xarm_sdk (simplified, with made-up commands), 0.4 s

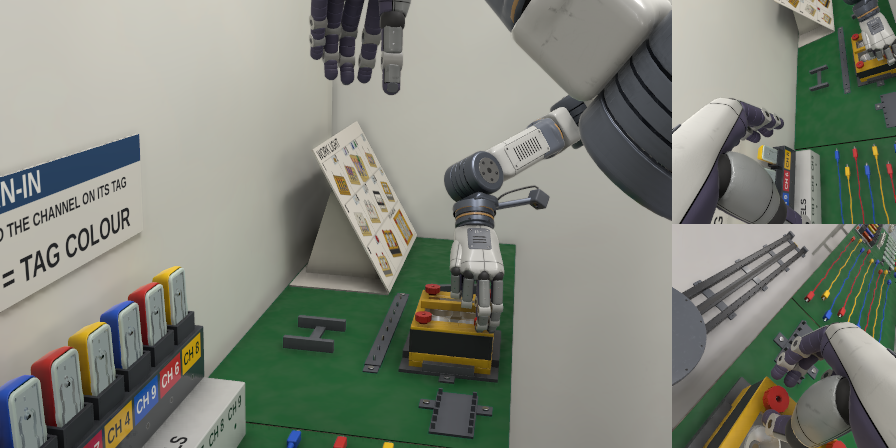R 335 -157 90, 1 0 -100, -18 98 0, 29, tips 15 25 124, 24 69 125, 6 69 125, -10 41 65, -21 39 58. L 440 270 479, 0 0 -100, -42 91 0, 96, tips 15 12 123, 21 -106 124, 4 -106 125, -13 -107 122, -28 -104 102. Base. Camera 307 1038 538, 20 -95 -25, -98 -22 2
right.set_servo_cartesian([334.6, -157.2, 89.6, 180.0, 0.4, -169.4])
right.set_gripper_position(260)
right.move_thumb(14.5, 24.6, 124.1)
right.move_index(23.8, 68.6, 125.4)
right.move_middle(6.5, 69.2, 125.1)
right.move_ring(-9.9, 41.1, 65.1)
right.move_little(-21.3, 39.5, 58.0)
left.set_servo_cartesian([440.4, 269.9, 478.8, 180.0, 0.2, -154.9])
left.set_gripper_position(850)
left.move_thumb(15.0, 12.0, 123.1)
left.move_index(21.1, -105.7, 124.2)
left.move_middle(4.0, -106.2, 125.3)
left.move_ring(-12.5, -106.9, 121.5)
left.move_little(-28.1, -104.4, 102.2)
base.move(0.0, 0.0, 0.0)

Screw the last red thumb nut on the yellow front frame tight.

right.set_servo_cartesian([334.7, -157.2, 135.0, 180.0, 0.4, -169.4])
right.set_gripper_position(555)
right.move_thumb(14.6, 7.6, 124.1)
right.move_index(23.8, 85.6, 125.4)
right.move_middle(6.5, 85.2, 125.1)
right.move_ring(-9.9, 40.3, 65.8)
right.move_little(-21.7, 39.5, 59.4)
base.move(0.0, 0.1, 0.0)
